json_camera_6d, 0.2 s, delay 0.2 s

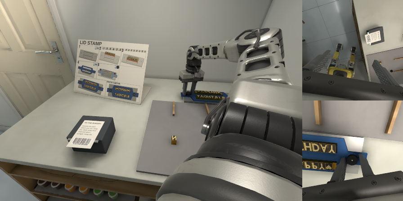R 199 -45 726, -1 82 58, -98 11 -17, 34. L -271 -85 130, 0 82 58, 58 -47 67, 110. Base. Head -55 35. Camera 1281, 0 -82 -58
{"right": {"position": [0.199, -0.045, 0.726], "rotation": [0.206, 0.567, -0.798, -0.978, 0.114, -0.172], "gripper": 0.034}, "left": {"position": [-0.271, -0.085, 0.130], "rotation": [-0.815, -0.334, 0.473, 0.579, -0.471, 0.666], "gripper": 0.110}, "base": [0.000, 0.000, 0.000], "head": [-0.953, 0.615]}

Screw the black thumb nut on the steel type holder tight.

{"right": {"position": [0.200, -0.045, 0.726], "rotation": [0.905, 0.247, -0.347, -0.426, 0.520, -0.740], "gripper": 0.034}, "left": {"position": [-0.271, -0.085, 0.130], "rotation": [-0.815, -0.334, 0.473, 0.579, -0.471, 0.666], "gripper": 0.110}, "base": [0.000, 0.000, 0.000], "head": [-0.953, 0.615]}
